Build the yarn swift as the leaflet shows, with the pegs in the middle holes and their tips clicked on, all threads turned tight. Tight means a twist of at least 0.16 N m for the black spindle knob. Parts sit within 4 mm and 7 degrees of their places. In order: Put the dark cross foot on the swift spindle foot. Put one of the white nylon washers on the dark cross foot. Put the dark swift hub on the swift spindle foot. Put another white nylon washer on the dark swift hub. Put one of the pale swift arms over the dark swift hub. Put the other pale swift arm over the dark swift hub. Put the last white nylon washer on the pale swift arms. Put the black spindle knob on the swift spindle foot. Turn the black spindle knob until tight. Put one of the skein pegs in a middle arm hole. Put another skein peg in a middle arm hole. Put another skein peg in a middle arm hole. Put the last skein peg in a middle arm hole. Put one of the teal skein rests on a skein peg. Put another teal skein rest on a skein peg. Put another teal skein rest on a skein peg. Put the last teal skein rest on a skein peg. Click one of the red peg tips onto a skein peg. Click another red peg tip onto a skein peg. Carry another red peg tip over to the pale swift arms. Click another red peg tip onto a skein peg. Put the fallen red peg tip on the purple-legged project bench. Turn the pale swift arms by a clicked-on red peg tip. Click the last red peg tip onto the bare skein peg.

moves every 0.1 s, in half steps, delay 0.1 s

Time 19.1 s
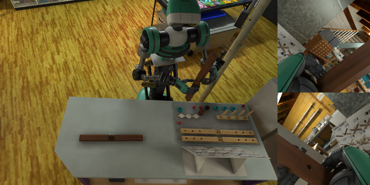C554 R617728434596504526526502404038t515519625i521572626m504572626r488572622l472575609e529783498 L621710435404501472472500596033t516476624i521428625m504427626r488437621l472432609e677775526

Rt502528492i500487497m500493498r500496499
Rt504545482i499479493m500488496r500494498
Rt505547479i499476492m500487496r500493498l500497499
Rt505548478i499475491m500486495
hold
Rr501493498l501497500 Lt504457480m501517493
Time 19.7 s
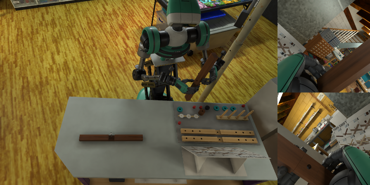C554 R617728434596504526526501404034t515522624i520570625m503570625r487570622l472569609e529783498 L621710435404501472472500596033t516476624i521427625m504427625r488437621l472432609e677775526

L498498501498500501500
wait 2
L500498503500500500500
Lt503466488i499522494m500513496
L501498502t501488498i500508499m500505499
L501498502t500501500i500499500m500499500l500499500
Lt500501500i500499500r500499500l500498500
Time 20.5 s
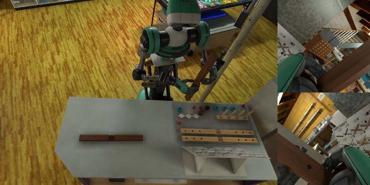C554 R617728434596504527527501404034t515522624i521570625m503570625r487570622l472569609e529783498 L621710435404500472472500596035t516477624i521427626m504427626r488437621l472432609e677775526

Lt500502500i500498500m500498500r500498500l500497500
Li500499500m500499500r500497500l500497500
Lt500506500i500496500m500495500r500492500l500493500
Lt500512499i500490499m500489499r500487501l500488500
L501500502t500510500i500488499m500488499r500486501l501490500
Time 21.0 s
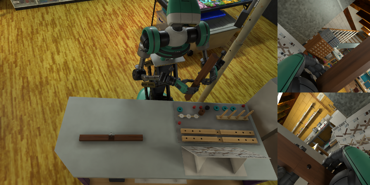C554 R617728434596504526526501404034t516522624i520570625m503570625r487570621l472569609e529783499 L621709435404500472472500596048t515483624i521420626m504420626r488429621l472423609e677775526

L511500504i500492499m500494499r500489500l501493500
R496498501501500502500 L522500507i500499500m500501500l500496500
R478504493502506509500t503547478i500474491l500498500 L536500511i500505500m500505500
R456512486502512517500 L546504513t500499500
R432520477504518526500 L545532509507498502500i500504500
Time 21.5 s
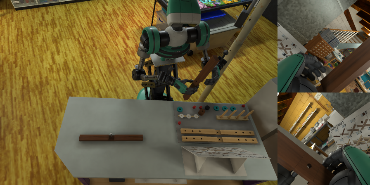C554 R613730432597510522522504403033t516522624i520571625m503570625r487569621l472568609e526782498 L628710437404500472472500596058t515489624i521416625m504417625r488418621l472415609e680775530

R417524472506522532500 L538564504515494502500
R410528470509526532500 L538598507522490504500
R410528470508528530500t502547478m502486495l501497500 L543618513525488504500
R410528470509528529500 L547628523530486503500
R411528469511528528500 L546628531531486502500
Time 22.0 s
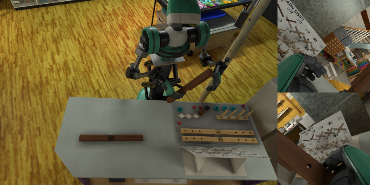C554 R591738423594535502497514401033t516522624i520570625m504570625r487569621l472568610e513778498 L639735440407503464464481591056t515489624i521418625m504417625r488418621l472415609e679779550

R411528469512530526500 L541626541530488500500
R411530469514530525500 L538624546530490500500
R411530469515530524500 L536620556530490498500
R411530466515530524500 L536618565530490498500
R411528466516532521500 L531614574531490496500
